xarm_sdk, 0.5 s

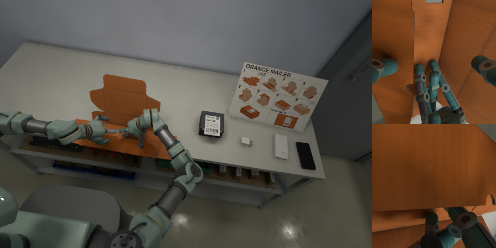R 551 -41 818, 8 55 -83, 8 83 55, 32, tips 0 34 130, 12 10 155, -21 8 157. L 519 19 884, 57 -32 -76, 75 58 31, 98, tips 0 58 147, 47 -30 146, -50 -29 147. Base. Camera 46 -313 1754, 55 0 -84, 13 -99 9
right.set_servo_cartesian([551.1, -41.4, 817.9, 146.5, 1.3, 173.8])
right.set_gripper_position(192)
right.move_thumb(0.0, 33.8, 129.8)
right.move_index(12.3, 10.4, 155.1)
right.move_middle(-20.5, 8.4, 156.7)
left.set_servo_cartesian([519.3, 18.7, 883.8, 157.5, 34.8, 114.4])
left.set_gripper_position(588)
left.move_thumb(0.0, 58.2, 146.8)
left.move_index(46.7, -30.0, 146.2)
left.move_middle(-50.1, -28.6, 146.5)
base.move(0.0, 0.0, 0.0)

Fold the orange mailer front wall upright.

right.set_servo_cartesian([549.0, -43.2, 801.4, 148.1, 0.0, 173.5])
right.set_gripper_position(225)
right.move_index(17.4, 5.2, 155.1)
right.move_middle(-26.2, -11.2, 152.3)
left.set_servo_cartesian([528.7, 21.6, 877.5, 156.0, 35.4, 114.0])
left.set_gripper_position(576)
left.move_thumb(0.0, 58.7, 146.8)
left.move_index(48.3, -21.2, 147.1)
left.move_middle(-50.4, -28.3, 146.5)
base.move(0.1, 0.0, 0.0)
